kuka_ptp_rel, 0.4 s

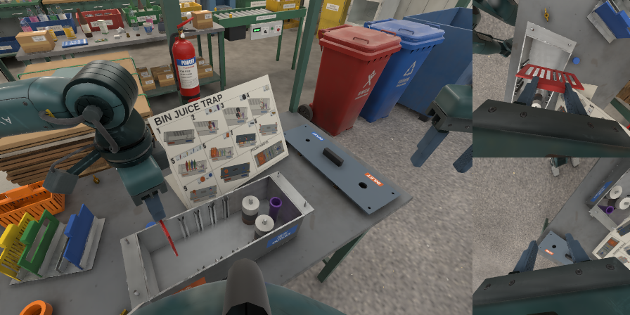R joints 104 72 -85 115 -78 105 -126, 381 -328 317, 0 -1 -100, 17 99 -1, 56. L joints 90 49 -82 130 -85 96 29, 332 161 244, 0 1 -100, 79 61 0, 49. Torso joints 491. Base. Camera 111 3 573, 72 2 -69, 3 -100 0

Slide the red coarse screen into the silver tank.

R: PTP_REL {A1 0.01, A2 -0.03, A3 0.01, A4 0.04, A5 0.01, A6 0.01, A7 0.07}
L: PTP_REL {A1 -2.61, A2 -8.65, A3 -2.60, A4 -1.53, A5 -4.84, A6 -2.34, A7 10.86}
L: GRIP(38.6)
